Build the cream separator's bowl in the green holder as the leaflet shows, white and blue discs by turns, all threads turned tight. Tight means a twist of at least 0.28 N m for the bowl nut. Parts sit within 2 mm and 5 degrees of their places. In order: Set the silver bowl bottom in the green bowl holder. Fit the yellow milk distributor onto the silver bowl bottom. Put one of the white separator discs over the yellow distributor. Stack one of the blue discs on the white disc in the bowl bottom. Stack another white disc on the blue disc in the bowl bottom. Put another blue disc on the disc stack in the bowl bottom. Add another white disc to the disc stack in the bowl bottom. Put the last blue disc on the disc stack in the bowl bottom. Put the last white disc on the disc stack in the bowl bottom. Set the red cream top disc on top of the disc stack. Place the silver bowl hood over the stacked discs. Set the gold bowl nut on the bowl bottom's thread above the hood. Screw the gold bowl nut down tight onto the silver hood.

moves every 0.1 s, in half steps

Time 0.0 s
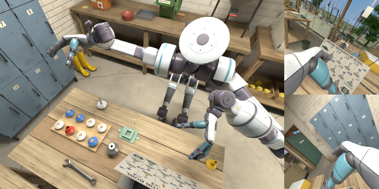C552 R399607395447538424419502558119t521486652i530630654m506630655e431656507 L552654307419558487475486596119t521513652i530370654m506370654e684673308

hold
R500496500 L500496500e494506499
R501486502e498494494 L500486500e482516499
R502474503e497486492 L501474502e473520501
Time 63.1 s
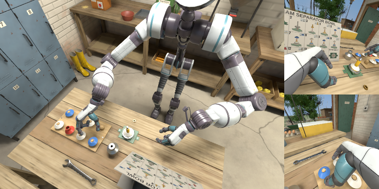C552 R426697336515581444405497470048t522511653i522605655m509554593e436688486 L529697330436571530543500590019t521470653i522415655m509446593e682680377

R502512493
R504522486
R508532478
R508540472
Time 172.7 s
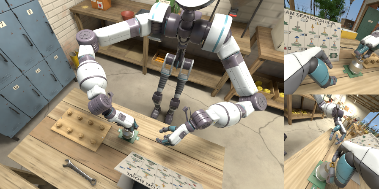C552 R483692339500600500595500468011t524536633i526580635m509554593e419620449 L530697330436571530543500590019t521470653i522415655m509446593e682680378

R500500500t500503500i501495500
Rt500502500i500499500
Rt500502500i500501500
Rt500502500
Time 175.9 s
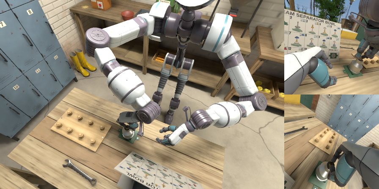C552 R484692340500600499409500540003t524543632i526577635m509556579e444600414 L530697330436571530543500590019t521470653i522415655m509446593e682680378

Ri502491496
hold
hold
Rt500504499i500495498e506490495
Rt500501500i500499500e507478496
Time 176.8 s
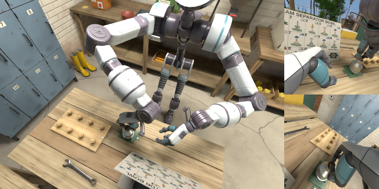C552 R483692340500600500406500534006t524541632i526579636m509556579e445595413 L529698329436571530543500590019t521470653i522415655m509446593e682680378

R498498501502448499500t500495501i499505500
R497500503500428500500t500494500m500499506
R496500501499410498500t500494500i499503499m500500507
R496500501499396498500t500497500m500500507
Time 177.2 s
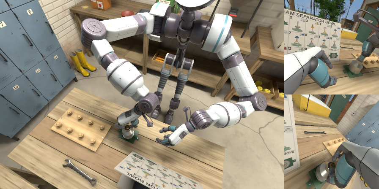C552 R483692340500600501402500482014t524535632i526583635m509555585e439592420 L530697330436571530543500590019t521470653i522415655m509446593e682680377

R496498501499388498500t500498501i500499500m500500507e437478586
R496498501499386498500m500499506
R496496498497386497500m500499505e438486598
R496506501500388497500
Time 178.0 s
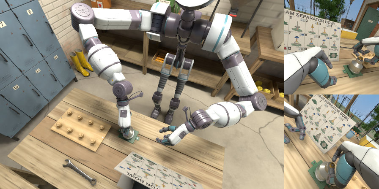C552 R482692340499600501497501400014t524534633i526582635m509554593e421585449 L529697330436571530543500590019t521470653i522415655m509446593e682680378

R499498496499452496500
R502502499500458497500e510472497
R500498497500460497500
R499498498500462497500e508486494
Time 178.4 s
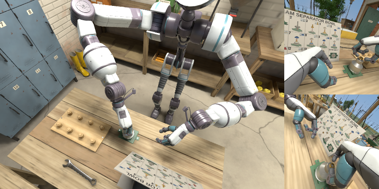C552 R482692339500600500532501405014t524534633i526582635m509554593e423579449 L529697330436571530543500590019t521470653i522415655m509446593e682680378

R499500498500462500500e491524505
R499502498500460500500e474566519 Le500504500
R500502500502458499500e468588524
R497500500500458497500e473594520
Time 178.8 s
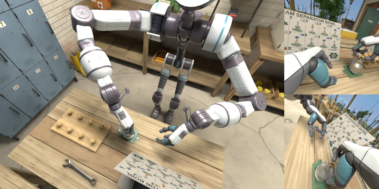C552 R483692339499600500554501416014t524534633i526582635m509554593e419589452 L530697330436571530543500590019t521470653i522415655m509446593e682680378

R498500501502458499500e480590514
R500502503500454500500
R500500503500442500500
R501502502500436497500
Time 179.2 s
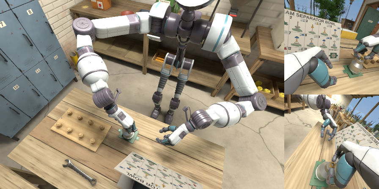C552 R482692339500600500582500443014t524534633i526582635m509554593e417605453 L530697330436571530543500590019t521470653i522415655m509446593e682680378

R502502499500444497500
R499502498500458500500
R500500500500478500500
hold
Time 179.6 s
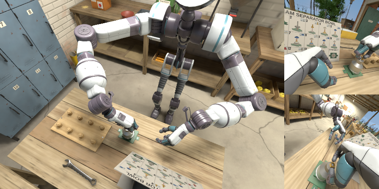C552 R483692339501600500593499464014t524534633i526582635m509554593e418612448 L529697329436571530543500590019t521470653i522415655m509446593e682680378

hold
R499500498501500502500
hold
hold
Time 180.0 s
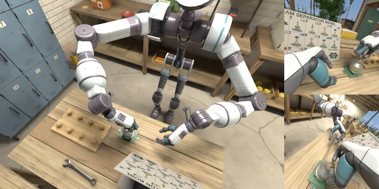C552 R482692339500600500594500465014t524534633i526582635m509554593e419612448 L529697330436571530543500590019t521470653i522415655m509446593e682680378

hold
hold
R501500502500486500500t500502500i500498500
R501500502500474500500t500505500i500495500
R502500499500478500500i501495500
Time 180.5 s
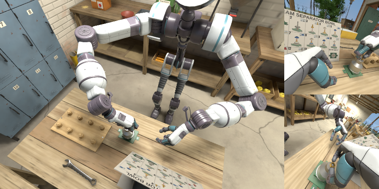C552 R483692339500600500596500473011t524535633i526580636m509554593e420613446 L530697330436571530543500590019t521470653i522415655m509446593e682680378

R500500497500490500500i501495500
R500500500t500502500i500499500
hold
Rt500502500
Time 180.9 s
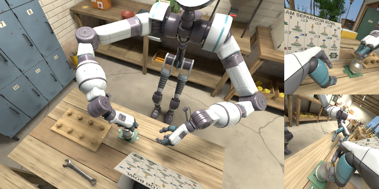C552 R483692339500600500597500477006t524539633i526578636m509554593e420614445 L530697330436571530543500590019t521470653i522415655m509446593e682680378

R500500500500502500500t500503500
R500500500500514500500t500504500e495488509
R498500501500530500500t500504500
R498500501500552500500t500500499i500498499
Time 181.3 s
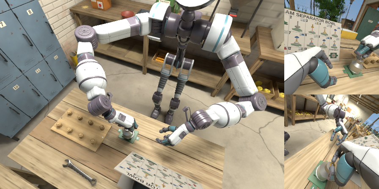C552 R482692339500600500595500468004t524542634i526578636m509554593e419612447 L529697329436571530543500590019t521470653i522415655m509446593e682680378

R500500500500566500500t501502498i501495498m500500498e482460541
R500500500500568500500t501505497i501492497m500499496
R500500500498562501500t501507497i501492497
R500500500498558501500i501492496m500500496e497444518
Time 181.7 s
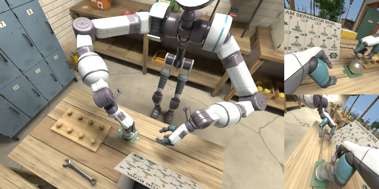C552 R482692339500600501571501430003t524542633i526576635m509553589e416604453 L530697330436571530543500590019t521470653i522415655m509446593e682680378

R500500500497556500500t501507497m500500496e505432506
R500500500497552500500m500500496e504454505
R500500500498550501500m500500496e496494511
R498502501501550502500e490532513
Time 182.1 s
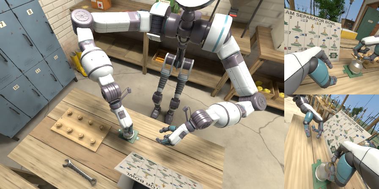C552 R482692339500600500541500409003t524542633i526576635m509554584e417595455 L530698330436571530543500590019t521470653i522415655m509446593e682680378

R498502501501552502500m500500496e487556516
R498504501500564500500e489582512
R498504501498576501500e496574498
R498504501500588503500m500501498
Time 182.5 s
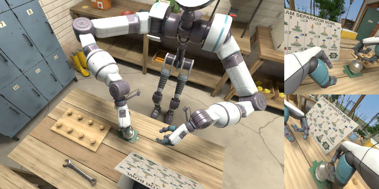C552 R482692340501600501500501400003t525542633i526576635m509554581e415608457 L529697330436571530543500590019t521470653i522415655m509446593e682680378

R500504500500596503500
R500504500500602503500e534518425
R500504500501604504500m500501499
R502504499503604503500e553510401
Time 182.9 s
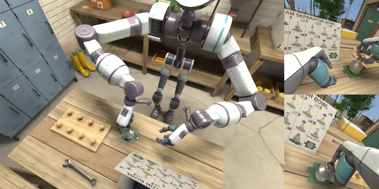C552 R483692340501600499437501423003t524542633i526576635m509555579e420613445 L530697330436571530543500590019t521470653i522415655m509446593e682680378

R503504500503604503500e559504399
R503504500503604503500
R504504499504604505500e569492404
R504504499505598503500e571458410
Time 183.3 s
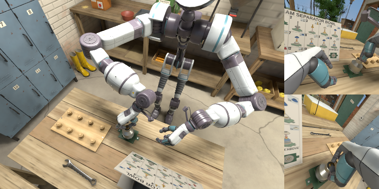C552 R483692340501600499401501484004t524542632i526576635m509556579e431614427 L530697330436571530543500590019t521470653i522415655m509446593e682680378

R503502497504590502500e569434420
R504502499504572502500e557444440
R503502497504554502500e542456460
R502502499503532500500e530474473
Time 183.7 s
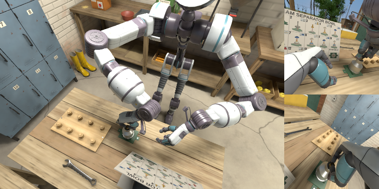C552 R483692340500600499406500535003t524542632i526576635m509556579e442603415 L530697330436571530543500590019t521470653i522415655m509446593e682680378

hold
hold
hold
R502502499t501505499i501494498e506492495
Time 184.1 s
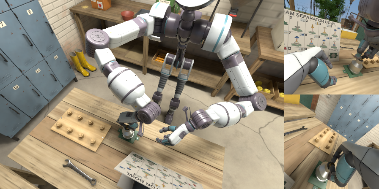C552 R483692340500600499408500540003t524542632i526576635m509556579e444601414 L529697330436571530543500590019t521470653i522415655m509446593e682680378

Rt500501499i500498499e509484492
R502502499502498499500t500499500i500501500e507476496
R502502499502494499500e507478496
R499500498502484499500t500498500i500501500e503482500
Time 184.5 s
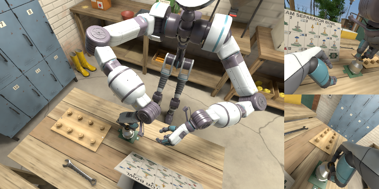C552 R484692340500600500407500538005t523541632i526578635m509556579e445597413 L530697330436571530543500590019t521470653i522415655m509446593e682680378

R500502500502470499500t500498500i500501500
R498500501500450500500t500496500i499503500
R498500501500430500500t500494501i499506500m500499505
R496500501500410500500i499506500m500498508
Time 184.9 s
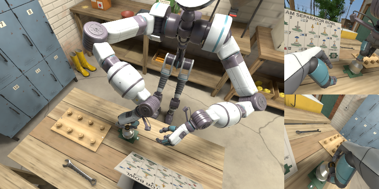C552 R483693340500600501400500500012t523536633i526582635m509555581e442594417 L530697329436571530543500590019t521470653i522415655m509446593e682680378

R496500501499396498500t501496501i500502500m500498509
R496498501499388498500m500500508e433476589
R496498501499386498500m500501506
R494496499497386497500e435486603
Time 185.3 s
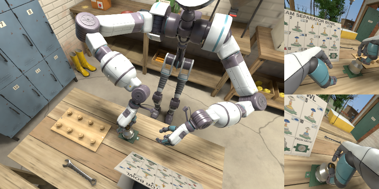C552 R483692340499600501429500430015t524534633i526583635m509554591e430590432 L529697330436571530543500590019t521470653i522415655m509446593e682680378

R496502501499388496500
R496498498499396496500m499500501e457490583
R497502500499406496500
R499498498499420496500m500500501e485478541
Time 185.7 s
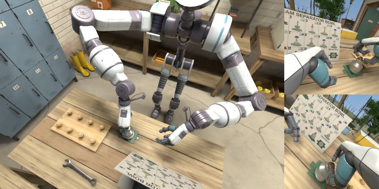C552 R482693340499600501491501400015t524534633i526583635m508554593e421588448 L529698330436571530543500590019t521470653i522415655m509446593e682680378

R500498497497438497500
R499498496497452497500
R500502500500458497500e509472498 Le499500498
R499498498500460497500
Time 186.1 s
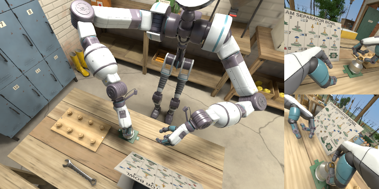C552 R482692340499600500526500403015t524533633i526583635m509554593e421583450 L529697330436571530543500590019t521470653i522415655m509446593e682680378

R500498497502460499500e505490496
R499500496502460499500e488530507
R500502500502458499500e476564518
R498500501499458498500e473586520
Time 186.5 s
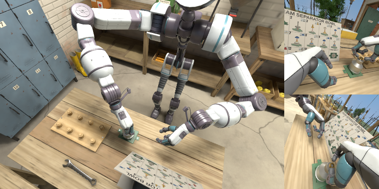C552 R482692339499600501552501414015t524533633i526583635m509554593e420586451 L530697330436571530543500590019t521470653i522415655m509446593e682680378

R498502501499458498500e476594518
R497500500502458499500e483588511
R498502501502450499500
R501500502499440498500
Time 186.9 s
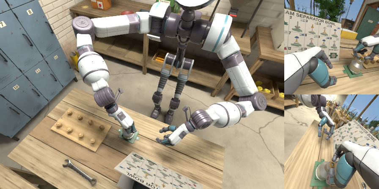C552 R482692339500600500576500435015t524533633i526583635m509554593e416603453 L529697330436571530543500590019t521470653i522415655m509446593e682680378

R503502500499436498500
R503502500502446499500
R502500499502462499500
R500500500
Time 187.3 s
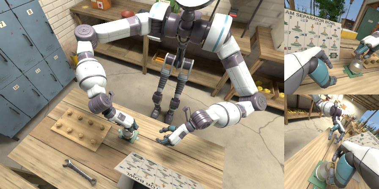C552 R483692339501600500593499464015t524533633i526583635m509554593e418613449 L529697329436571530543500590019t521470653i522415655m509446593e682680378

R500500500501494502500
hold
hold
hold
hold
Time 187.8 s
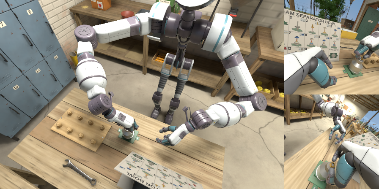C552 R483692339500600501594500465015t524533633i526583635m509554593e419613448 L529697330436571530543500590019t521470653i522415655m509446593e682680378

R500500500500494500500t500501500i500499500
R500500500500488500500t500504500i500495500
Rt500505500
Ri501495500
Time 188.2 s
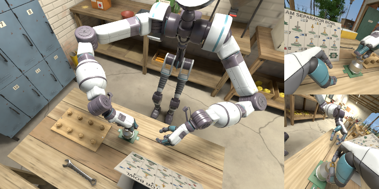C552 R483692339500600501595500470009t524537633i526579635m509554593e419614447 L530697330436571530543500590019t521470653i522415655m509446593e682680378

R500500500i501495500
Ri500500499
Rt500501500i500501500
R498500501500502500500t500503500
R498500501500514500500t500504500e495490509
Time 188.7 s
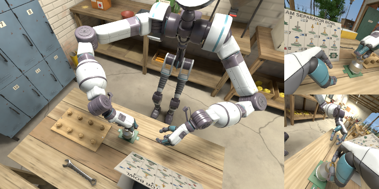C552 R483692339500600501595500469006t524540633i526578635m509554593e419614447 L530697330436571530543500590019t521470653i522415655m509446593e682680378

R500500500500528500500t500504500
R500500500498550501500t500503500e486470530
R499500498498566501500t500500499i500498499
R500500500498568501500t500503498i500495498m500500497e490442529
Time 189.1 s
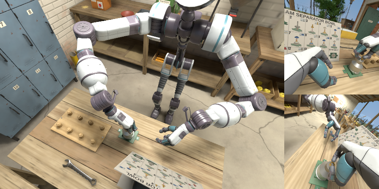C552 R482692339499600501581501442004t524542633i526579636m509554593e417608452 L529697330436571530543500590019t521470653i522415655m509446593e682680378

R500500500497560500500t501506496i501492496m500499496
R500498500497552500500t501507497i501492497m500499496
R500500500500550500500m500500496
R501500502500550500500m500500496e503470503
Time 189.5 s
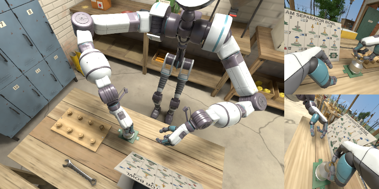C552 R482692339500600501553501415003t524542633i526577635m509554588e417597455 L530697330436571530543500590019t521470653i522415655m509446593e682680378

R501500502500552500500t501507497m500500496e496506508
R501500502498554501500m500500496
R500502500498556501500
R500502500500558503500m500500496
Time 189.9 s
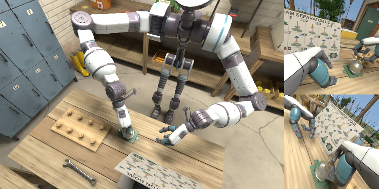C552 R482692340500600500524500403003t524542633i526577635m509554584e416599456 L529697330436571530543500590019t521470653i522415655m509446593e682680378

R500500500501570502500
R500500500500580503500
R500502500500592503500i501493497m500501498e522516445
R503502500500604503500
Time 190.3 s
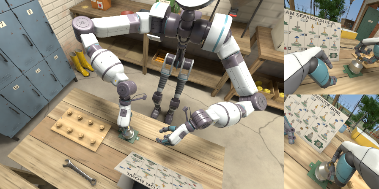C552 R482692340501600500466501406003t525542633i526577635m509554580e418603450 L529697330436571530543500590019t521470653i522415655m509446593e682680378

R504502499500614503500e550510401
R504502499503618503500
R504502499503618503500e567520393
R504504499504618505500e569526398
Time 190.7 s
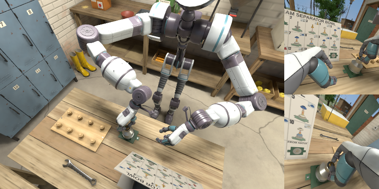C552 R483692340502600499409501458003t524542633i526577635m509555579e428606432 L530697330436571530543500590019t521470653i522415655m509446593e682680378

R506504501505610503500e573500406
R507504499505596503500e572470417
R504502499504578502500e563452435
R503502497504558502500e548456455
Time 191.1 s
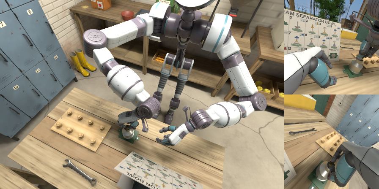C552 R483693340500600499403500525003t524542632i526577635m509555579e441603417 L529697330436571530543500590019t521470653i522415655m509446593e682680378

R502500499503536500500e533472470
R502502499504518499500
hold
hold
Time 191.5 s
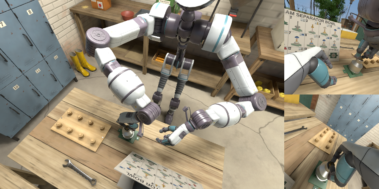C552 R483693340500600500409500541003t524542632i526577635m509555579e444599413 L529697330436571530543500590019t521470653i522415655m509446593e682680377

hold
R501502502502498499500t501505498i501494497m500501500
Rt500502499i500497499
R500502500502498499500t500499500i500501500m500499500
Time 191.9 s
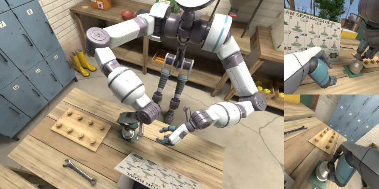C552 R484693340500600500408500540004t524542632i526577636m509556579e444599414 L530697330436571530543500590019t521470653i522415655m509446593e682680377

R502502499500496500500m500499500
R502500499500484500500t500499500i500501500
R500500500500470500500t500499500i500501500e492480512
R498500501502448499500t500497500i499503500
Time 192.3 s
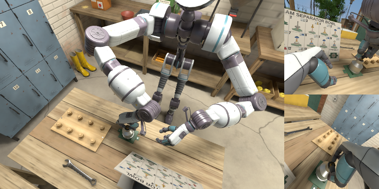C552 R483693340500600500403500526006t524541632i526579636m509555579e444598415 L529697329436571530543500590019t521470653i522415655m509446593e682680377

R498500501500430500500t500494500i499505499m500500503
R495502504500410500500t500494501m500500507e457468554
R496498501499396498500i500502500m500500510
R494496499499388498500m500499509e437470586
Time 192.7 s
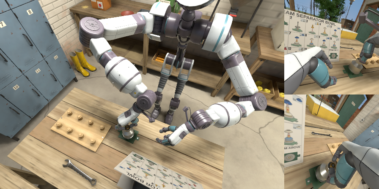C552 R483692340500600501407500463014t524535633i526583635m509554588e436591424 L530697329436571530543500590019t521470653i522415655m509446593e682680378

R496500501499386498500m500500506e436484592
R496500501499386498500t500499500m500500503e435488600
R496498501499388496500m500501502e441492601
R496498498499396496500
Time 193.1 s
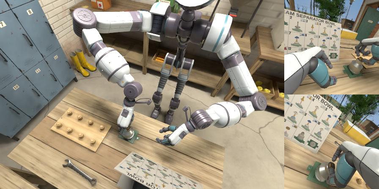C552 R483693340499600501461501408015t524534633i526583635m509554592e425588441 L529697330436571530543500590019t521470653i522415655m509446593e682680378

R496500498499406496500e470486564
R497500497499420496500
R500498497499440496500
R500498497497454497500e505470506 Le500500500
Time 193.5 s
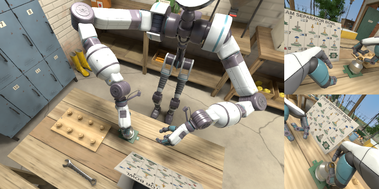C552 R483693340499600501510501401015t524534633i526583635m509555593e421585450 L530697330436571530543500590019t521470653i522415655m509446593e682680378

R502498499499462498500e518454490
R500498497500462497500
R500498497500464497500
R497500497502464499500e497504503
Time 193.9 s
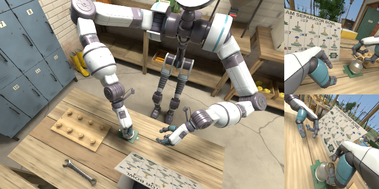C552 R482692339500600500536500407015t524534633i526583635m509555593e424577448 L530697330436571530543500590019t521470653i522415655m509446593e682680378

R500500500502462499500e479550512
R498502501502460499500e465584524 Le500502500
R497502503499460498500e465598527
R498500501499460498500
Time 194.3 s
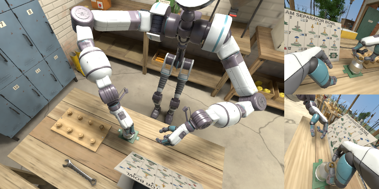C552 R482692339500600500560500420015t524534633i526583635m509555593e419590452 L529697330436571530543500590019t521470653i522415655m509446593e682680378

R500502500500460500500
R502500499502452499500
R500502500502438499500
R498502501500436497500
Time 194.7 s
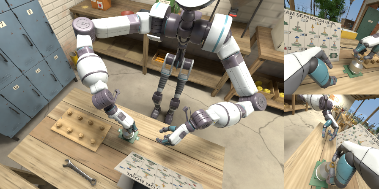C552 R482692339500600500585500447015t524534633i526583635m509555593e417604451 L530697330436571530543500590019t521470653i522415655m509446593e682680378

R500502500499448498500e511536473
R500500500500468500500
R503498500501484502500
R501502502
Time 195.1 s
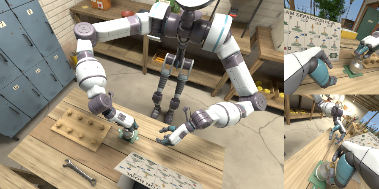C552 R483692339500600500594500465015t524534633i526583635m509555593e419609447 L530697330436571530543500590019t521470653i522415655m509446593e682680378

hold
hold
hold
hold
hold
